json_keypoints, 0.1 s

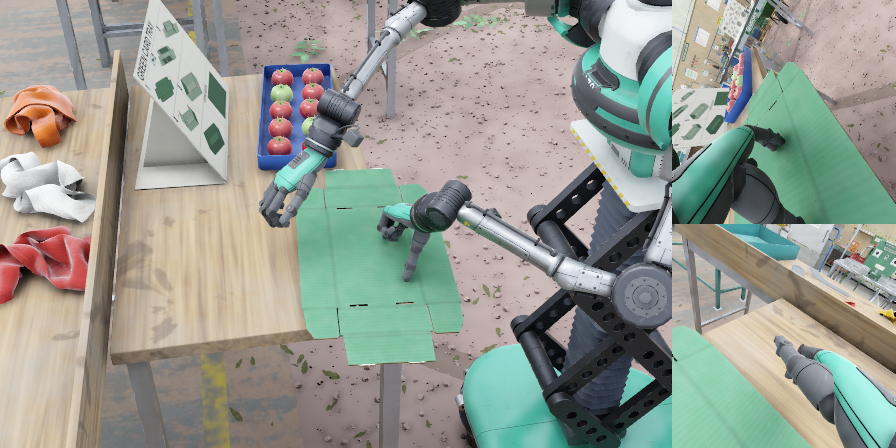R 614 -29 65, -5 25 -97, 97 25 1, 0, tips 64 96 80, 23 80 105, 5 84 111, -14 79 106, -32 68 91. L 444 29 15, 33 -2 -94, -3 100 -3, 96, tips 15 13 123, 24 -106 124, 6 -106 125, -10 -40 66, -22 -39 59. Base. Camera 729 1179 1003, -11 -78 -61, -99 16 -2
{"right": {"points": [620.9, -59.2, 180.9, 604.7, -31.1, 64.9, 624.1, -26.1, 65.2], "thumb": [64.2, 95.6, 79.9], "index": [23.2, 80.2, 105.2], "middle": [4.5, 84.1, 111.2], "ring": [-13.6, 78.9, 106.3], "little": [-31.9, 68.3, 91.3]}, "left": {"points": [404.4, 31.1, 127.9, 442.6, 87.2, 13.2, 446.0, -28.7, 16.4], "thumb": [15.2, 12.6, 122.7], "index": [23.8, -105.9, 123.9], "middle": [5.9, -106.2, 125.3], "ring": [-10.3, -40.0, 66.4], "little": [-21.5, -39.3, 59.4]}, "base": [0.0, 0.0, 0.000]}

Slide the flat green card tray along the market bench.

{"right": {"points": [621.6, -59.2, 180.5, 605.0, -31.3, 64.5, 624.9, -26.1, 64.7], "thumb": [64.2, 95.3, 80.1], "index": [23.2, 80.0, 105.1], "middle": [4.5, 83.8, 111.0], "ring": [-13.6, 78.8, 106.3], "little": [-32.0, 68.2, 91.3]}, "left": {"points": [401.6, 30.1, 123.9, 438.9, 82.9, 9.3, 442.8, -25.0, 11.7], "thumb": [19.2, 10.1, 123.6], "index": [25.7, -102.5, 124.9], "ring": [-10.3, -39.9, 66.9], "little": [-21.2, -39.4, 59.4]}, "base": [0.0, -0.2, 0.000]}
